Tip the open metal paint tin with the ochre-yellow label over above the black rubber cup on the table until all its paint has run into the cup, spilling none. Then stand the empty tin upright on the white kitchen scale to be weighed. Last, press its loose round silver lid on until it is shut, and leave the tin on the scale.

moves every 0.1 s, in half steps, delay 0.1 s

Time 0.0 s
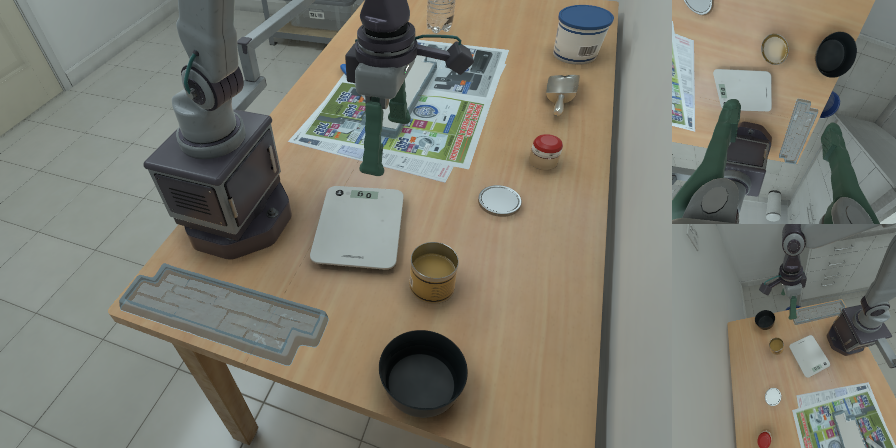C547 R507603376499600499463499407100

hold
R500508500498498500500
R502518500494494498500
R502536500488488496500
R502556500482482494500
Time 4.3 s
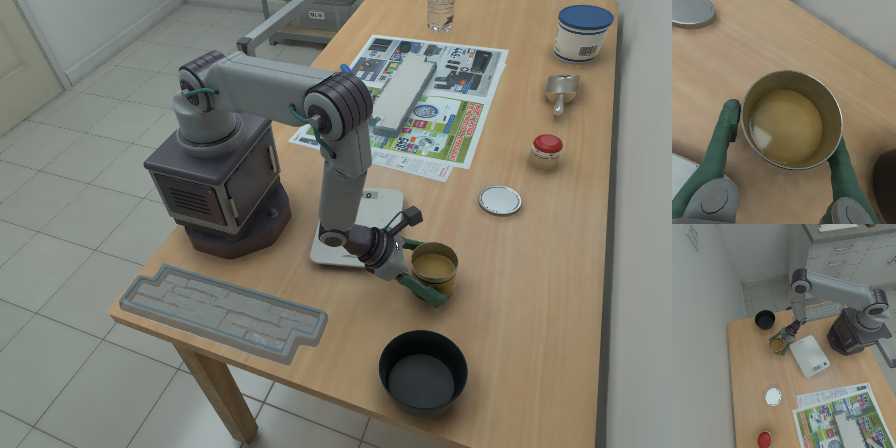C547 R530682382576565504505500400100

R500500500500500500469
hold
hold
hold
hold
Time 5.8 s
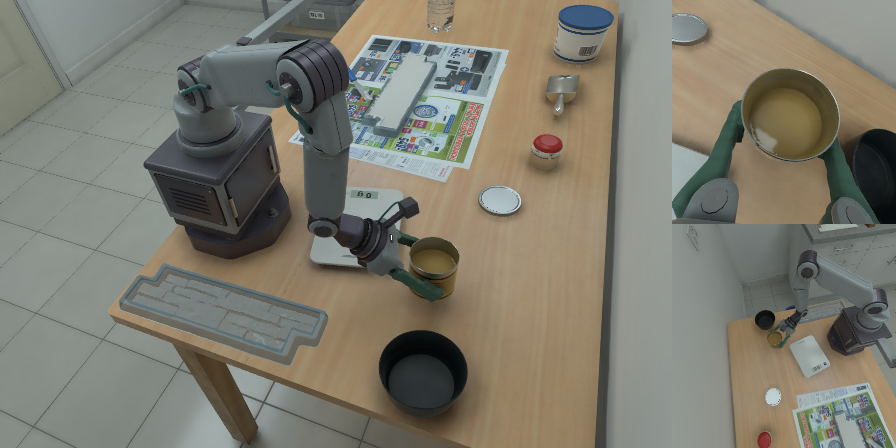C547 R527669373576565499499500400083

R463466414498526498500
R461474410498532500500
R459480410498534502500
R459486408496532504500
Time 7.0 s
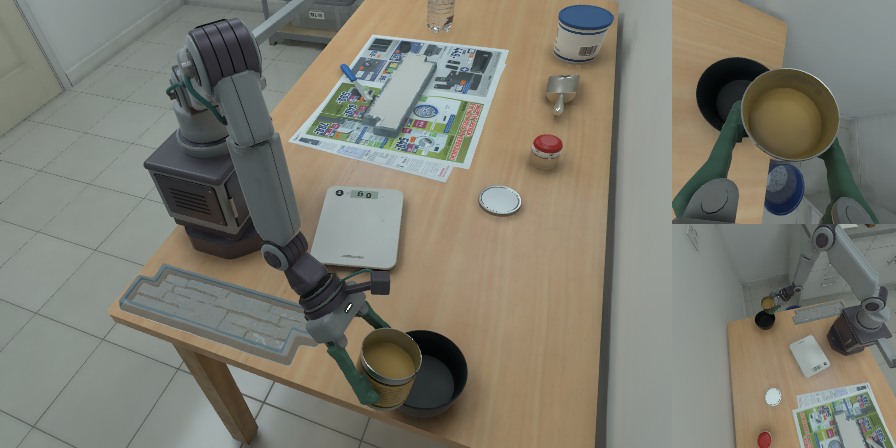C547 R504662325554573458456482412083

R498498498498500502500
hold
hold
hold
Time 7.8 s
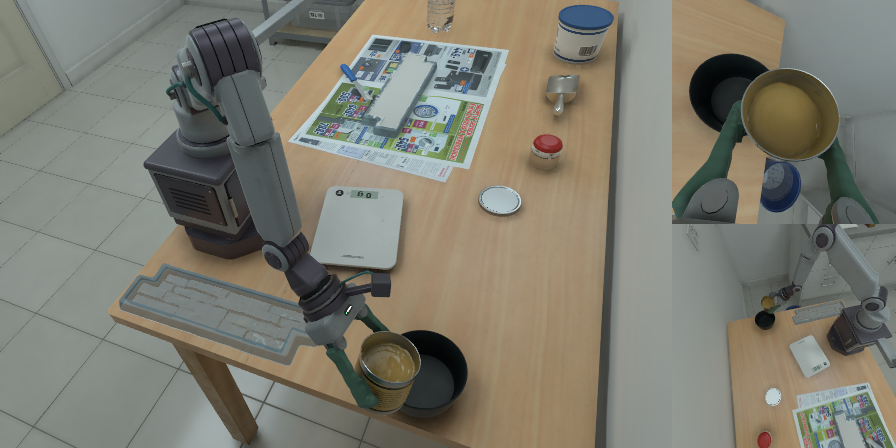C547 R503662324553573457456480412083

hold
hold
hold
hold
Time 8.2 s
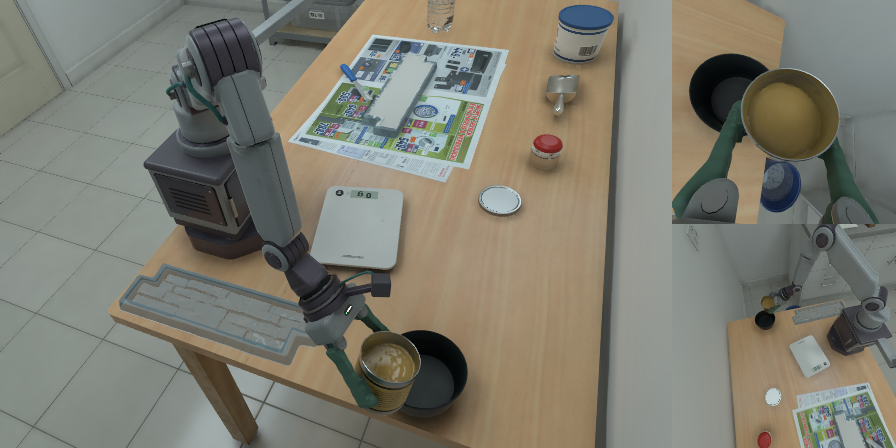C547 R503662324553573457456480412083

hold
hold
hold
hold
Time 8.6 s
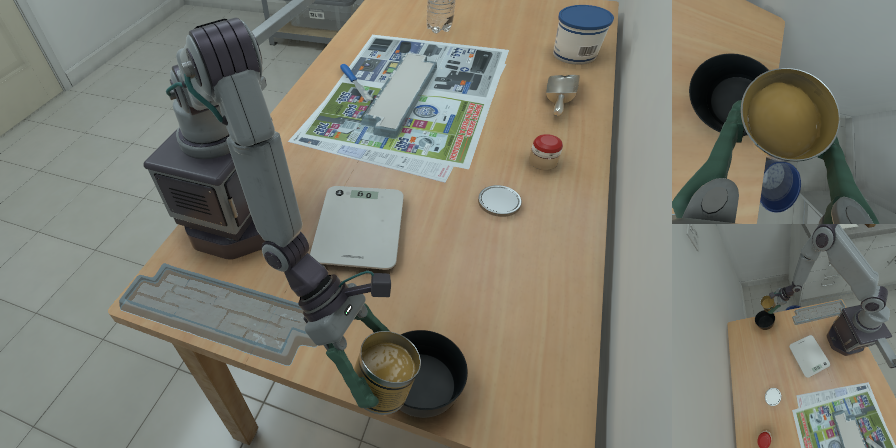C547 R503662324553573457456480412083

hold
hold
hold
hold
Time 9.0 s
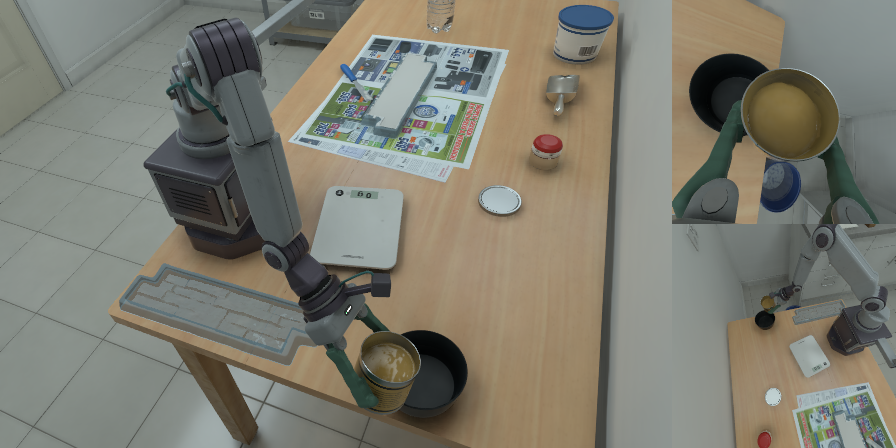C547 R503662324553573457456480412083

hold
hold
hold
hold
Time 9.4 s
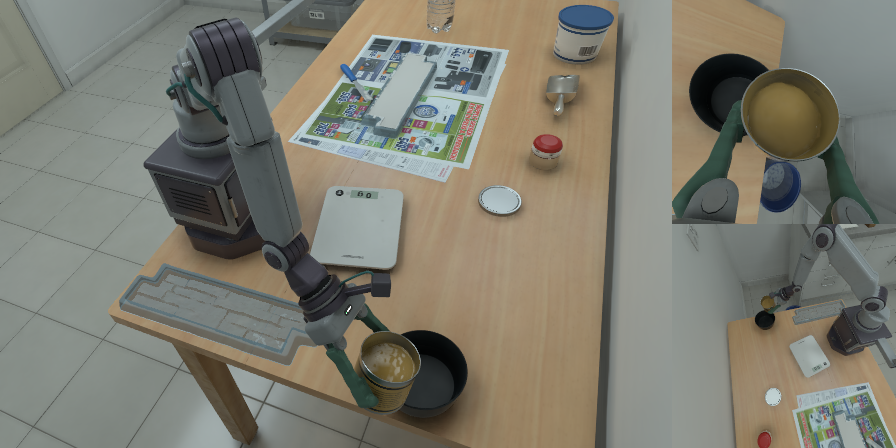C547 R503662324553573457456480412083

hold
hold
hold
hold
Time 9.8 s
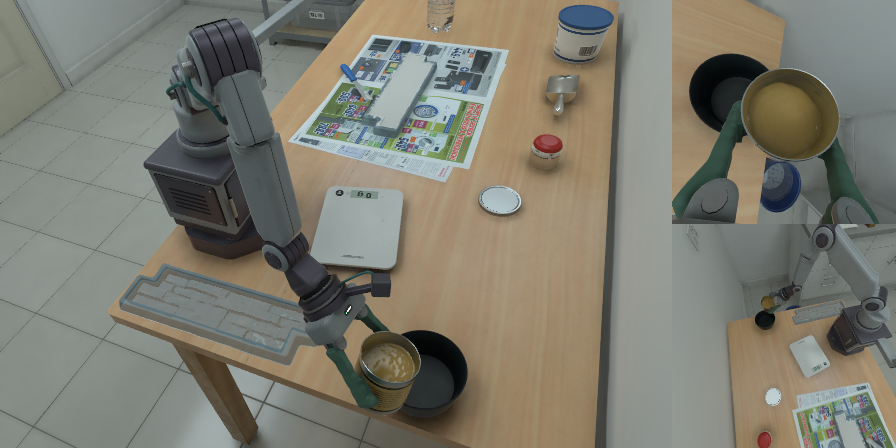C547 R503662324553573457456480412083

hold
hold
hold
hold
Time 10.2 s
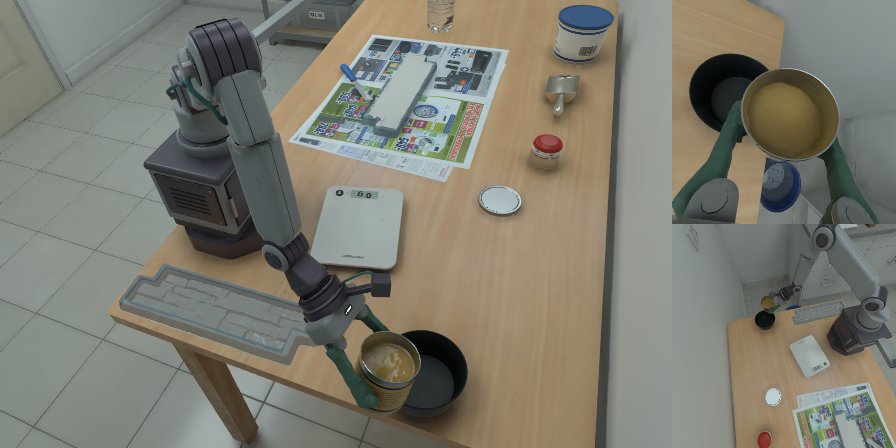C547 R503662324553573457456480412083

hold
hold
hold
hold
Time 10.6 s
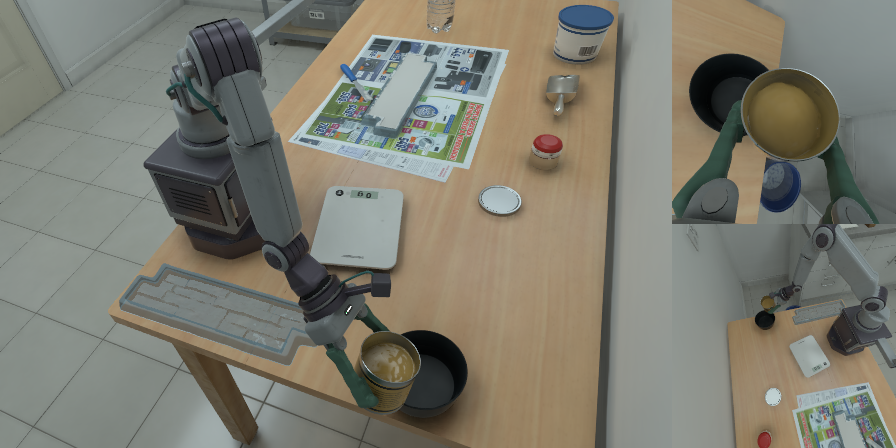C547 R503662324553573457456480412083

hold
hold
hold
hold
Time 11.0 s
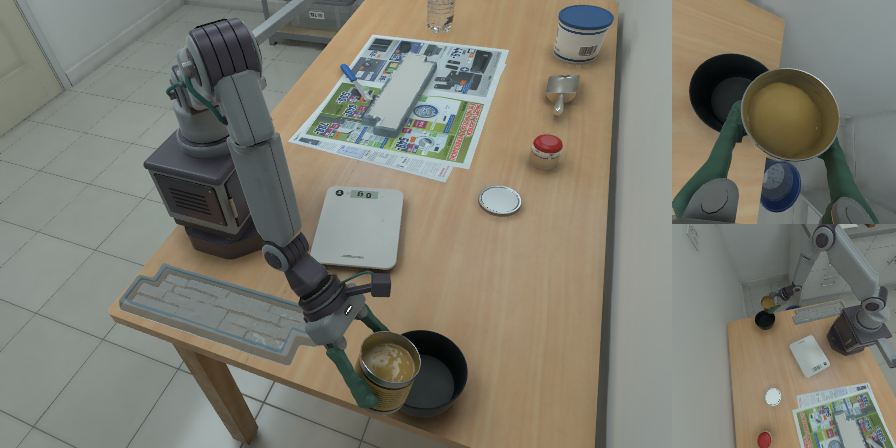C547 R503662324553573457456480412083

hold
hold
hold
hold
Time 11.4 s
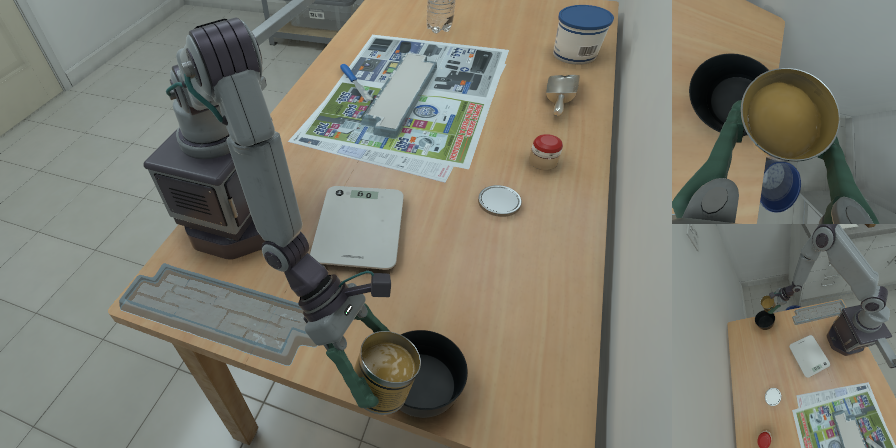C547 R503662324553573457456480412083

hold
hold
hold
hold
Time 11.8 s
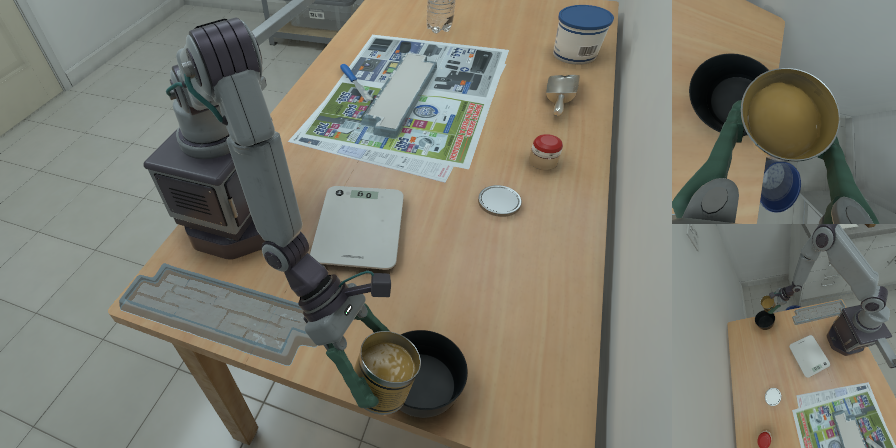C547 R503662324553573457456480412083

hold
hold
hold
hold
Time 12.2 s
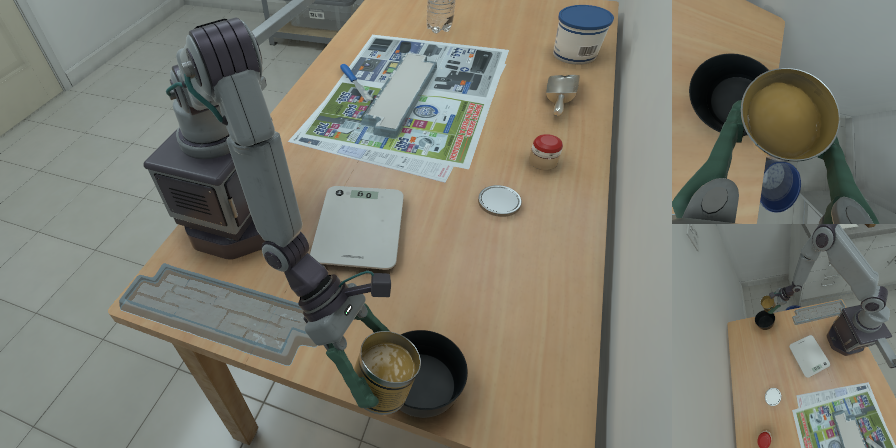C547 R503662324553573457456480412083

hold
R498498498496498506500
R496494494492494512500
R496490492488490520500
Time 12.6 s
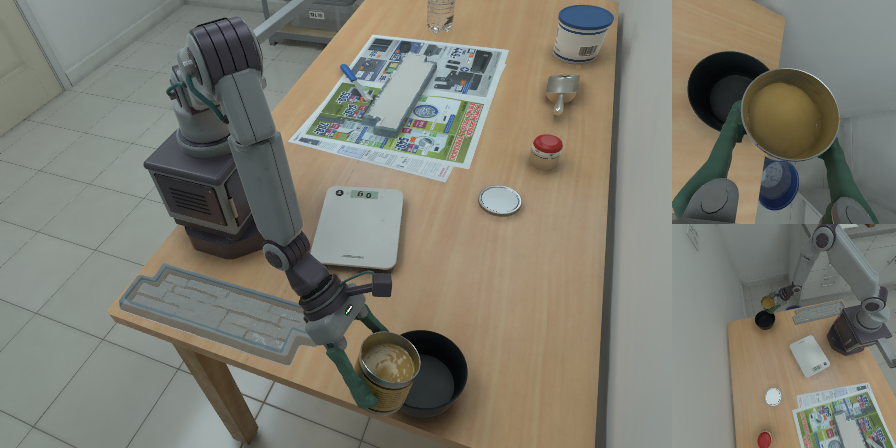C547 R503662324551574456458477412083

R494490490484486526500
R496492490480486528500
R498494492480486528500
R500496494482488526500
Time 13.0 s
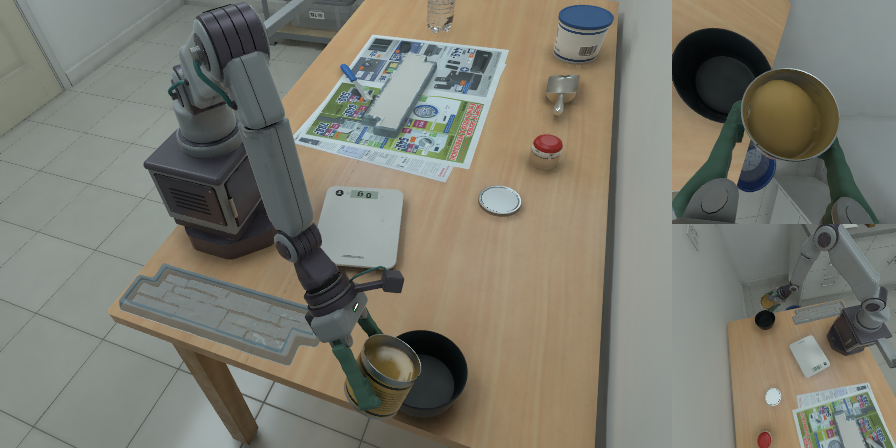C547 R502660322541577451472460413083

R502498492482488524500
R504500492482488520500
R504502494484490518500
R504502496486490518500
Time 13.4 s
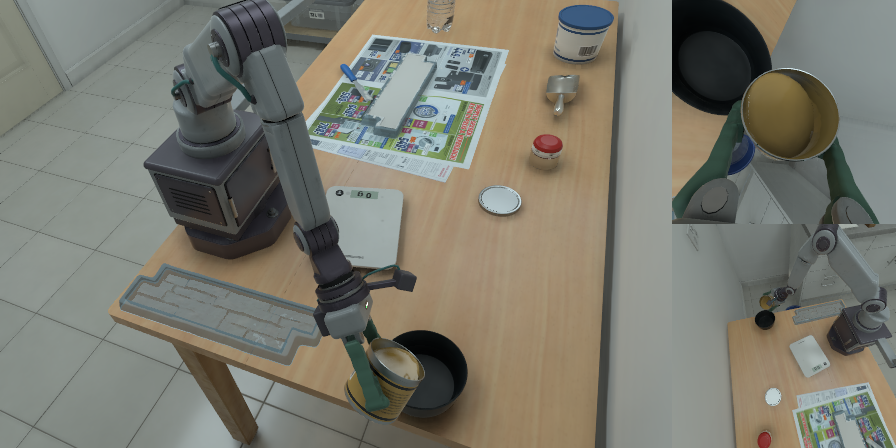C547 R502660320532577445488446417083

R504502496486490518500
R506502496484490516500
R506502498484492516500
R506500498484492516500
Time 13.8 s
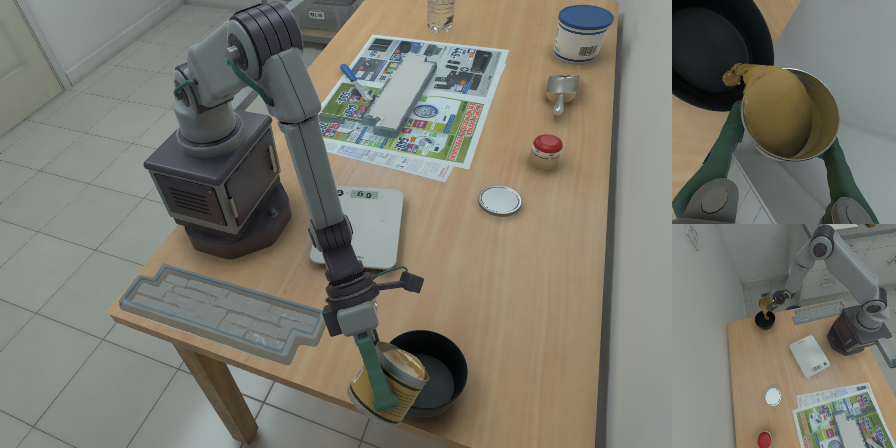C547 R504661319527574439501436423083

R508498498484490516500
R506496498484490514500
R508496498484492514500
R508496498484492514500
